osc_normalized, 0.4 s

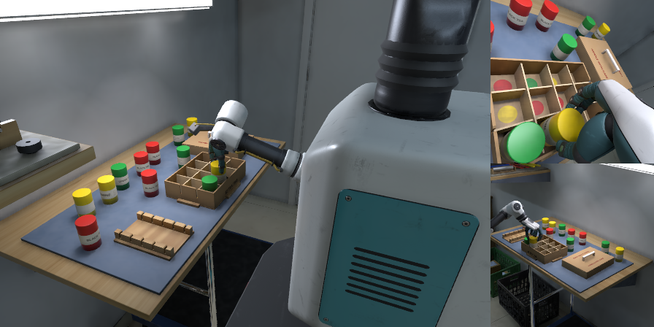R 450 -501 115, -1 0 -100, 69 -72 -1, 43, tips 15 17 124, 24 74 125, 6 74 125, -10 42 56, -22 42 51. Base. Camera 18 315 603, 34 -82 -46, -92 -39 1

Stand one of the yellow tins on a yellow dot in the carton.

[0.002, 0.003, -0.144, 0.000, 0.000, 0.000, 0.41, 0.000, 0.000, 0.000, 0.000, 0.000, 0.000, 0.000, 0.000, 0.000, 0.000, 0.000, 0.000, 0.000, 0.000, 0.000, 0.000, 0.000, 0.000]
